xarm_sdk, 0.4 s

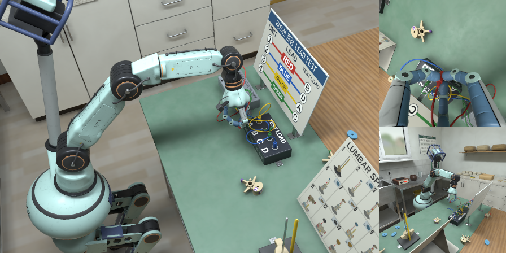R 573 -163 152, -2 -32 -95, -5 95 -32, 7, tips 0 -14 133, 6 4 139, -11 8 133. Base. Camera 178 -1123 1322, 15 65 -74, 94 -32 -10
arm.set_servo_cartesian([573.4, -162.8, 151.9, -161.6, -2.1, -177.7])
arm.set_gripper_position(42)
arm.move_thumb(0.0, -13.9, 132.7)
arm.move_index(6.3, 3.9, 139.5)
arm.move_middle(-10.6, 7.9, 133.0)
base.move(0.0, 0.0, 0.0)

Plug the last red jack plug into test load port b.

arm.set_servo_cartesian([635.7, -142.9, 152.2, -165.9, 10.8, -195.4])
arm.set_gripper_position(0)
arm.move_thumb(0.0, -6.3, 127.3)
arm.move_index(1.4, 1.4, 136.3)
arm.move_middle(-1.6, -1.1, 124.5)
base.move(0.1, 0.0, 0.0)
